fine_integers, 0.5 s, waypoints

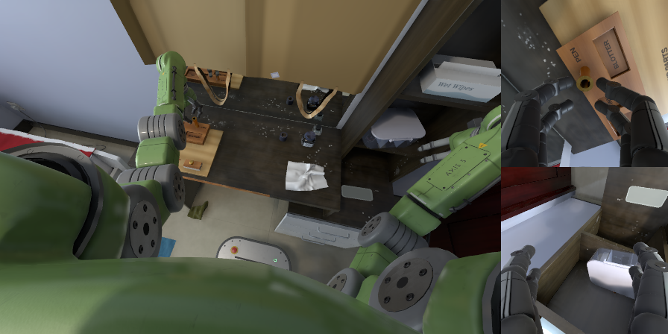R 512 -504 295, 39 -39 -84, -11 88 -46, 126, tips 18 -74 147, 18 74 147, -18 74 147, -18 -74 147. L 624 410 91, 0 0 -100, -86 51 0, 30, tips 18 23 147, 18 -23 147, -18 -23 146, -18 23 147. Base. Camera 96 14 772, 44 10 -89, 22 -98 0
51227,-50352,29455,-2800,26913,-6269,12610,1842,-7385,14667,1842,7365,14673,-1842,7365,14673,-1842,-7367,14672,62371,41005,9058,-15534,27297,-11,2964,1816,2268,14673,1842,-2297,14679,-1842,-2307,14646,-1842,2307,14653,0,0,0

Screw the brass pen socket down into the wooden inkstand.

51229,-50363,29452,-2796,26911,-6254,12610,1842,-7382,14668,1842,7362,14674,-1842,7362,14674,-1842,-7363,14674,60377,40903,9076,-27781,14601,-14,2988,1815,2248,14668,1842,-2305,14673,-1842,-2301,14649,-1842,2354,14658,-4,-4,-2
